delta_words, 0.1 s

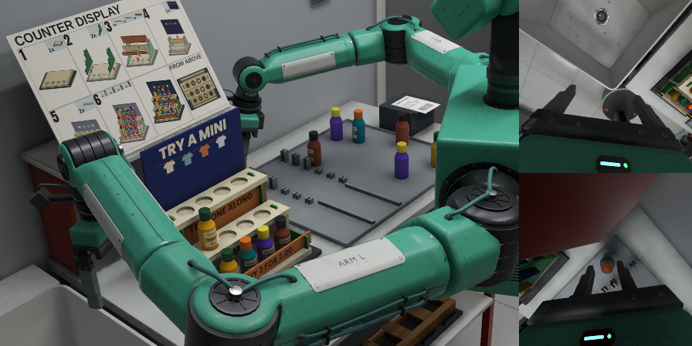R -113 823 1671, -20 98 -4, -19 0 98, 43. L -283 679 979, 0 100 0, 32 0 95, 110. Base. Camera 939, -4 46 89, 100 8 0

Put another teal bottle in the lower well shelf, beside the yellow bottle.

R down 18 away 2 L right 0 B500500500
